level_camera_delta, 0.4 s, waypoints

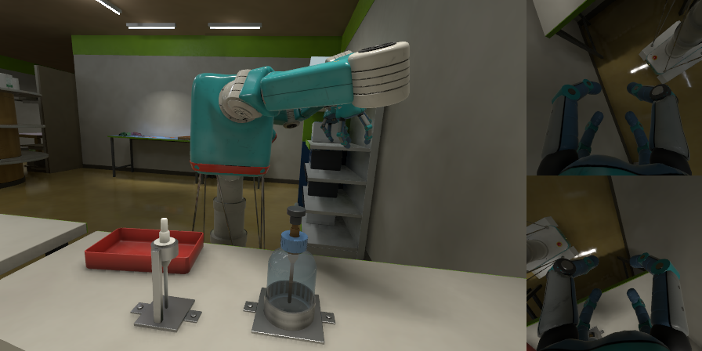R 283 23 759, 37 92 11, 38 -4 -93, 61, tips 0 -37 123, 37 0 123, 0 37 123, -37 0 123. L 307 18 1079, 6 87 -49, -98 -4 -18, 52, tips 0 32 123, 32 0 123, 0 -32 123, -32 0 123. Base. Camera 309, 1 19 98, 100 -5 0

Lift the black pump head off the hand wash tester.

R497499500500501500501i500500500m500500500r500500500 L499500501500500500501t500500499i500500500m500500500r500500500 B513506416
